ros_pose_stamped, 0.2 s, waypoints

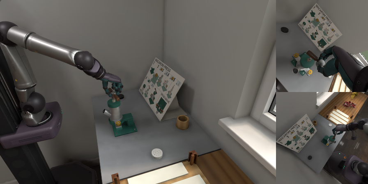R 471 -121 264, 0 -1 -100, 94 33 0, 20, tips 15 30 124, 24 64 125, 7 66 124, -10 43 56, -22 41 51. Base. Camera 403 -882 700, 22 84 -50, 96 -28 -5
pose: {position: {x: 0.4710, y: -0.1213, z: 0.2639}, orientation: {x: 0.577, y: 0.817, z: -0.003, w: 0.003}}
gripper: {position: 0.0204}
thumb: {thumb_x: 0.0153, thumb_y: 0.0296, thumb_z: 0.1236}
index: {index_x: 0.0243, index_y: 0.0644, index_z: 0.1251}
middle: {middle_x: 0.0066, middle_y: 0.0656, middle_z: 0.1245}
ring: {ring_x: -0.0101, ring_y: 0.0431, ring_z: 0.0558}
little: {little_x: -0.0218, little_y: 0.0415, little_z: 0.0509}
base: {forward: 0.0000, left: 0.0000, turn_left: 0.000}

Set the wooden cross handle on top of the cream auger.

pose: {position: {x: 0.4697, y: -0.0867, z: 0.2669}, orientation: {x: 0.633, y: 0.774, z: -0.001, w: 0.002}}
gripper: {position: 0.0057}
thumb: {thumb_x: 0.0167, thumb_y: 0.0433, thumb_z: 0.1196}
index: {index_x: 0.0229, index_y: 0.0564, index_z: 0.1230}
middle: {middle_x: 0.0063, middle_y: 0.0587, middle_z: 0.1218}
ring: {ring_x: -0.0102, ring_y: 0.0434, ring_z: 0.0555}
little: {little_x: -0.0211, little_y: 0.0407, little_z: 0.0518}
